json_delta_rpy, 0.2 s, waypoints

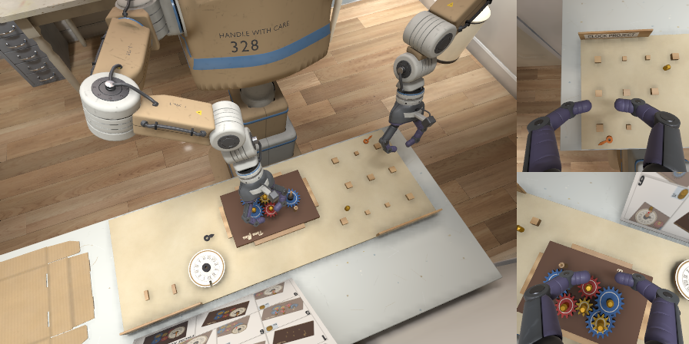R 487 -133 912, 47 15 -87, 31 -95 0, 33, tips 0 -25 130, 0 24 131. L 439 269 946, 44 1 -90, 1 -100 0, 30, tips 0 24 130, 0 -23 131. Base. Camera 704 -230 1651, -42 13 -90, 34 94 -2

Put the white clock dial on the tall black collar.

{"right": {"position": {"x": 15.8, "y": -53.6, "z": -4.4}, "rotation": {"roll": 0.0, "pitch": 0.1, "yaw": -6.0}, "thumb": {"thumb_x": 0.0, "thumb_y": 0.1, "thumb_z": 0.0}, "index": {"index_x": 0.0, "index_y": 0.1, "index_z": -0.1}}, "left": {"position": {"x": 0.0, "y": -0.2, "z": 0.1}, "rotation": {"roll": 0.1, "pitch": 0.0, "yaw": 0.0}, "thumb": {"thumb_x": 0.0, "thumb_y": -0.1, "thumb_z": 0.0}, "index": {"index_x": 0.0, "index_y": -0.3, "index_z": 0.1}}}
